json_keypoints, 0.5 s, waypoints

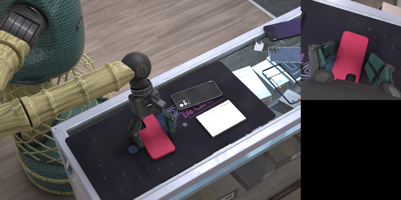R 614 -477 976, 26 -31 -91, -75 -66 1, 96. Camera 865 -1273 2146, -19 61 -77, 97 24 -6
{"arm": {"points": [582.7, -439.6, 1086.0, 657.6, -439.1, 975.7, 569.9, -515.4, 977.0]}}

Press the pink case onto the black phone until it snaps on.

{"arm": {"points": [582.0, -440.1, 1084.6, 642.6, -453.1, 975.0, 585.1, -503.1, 975.6]}}
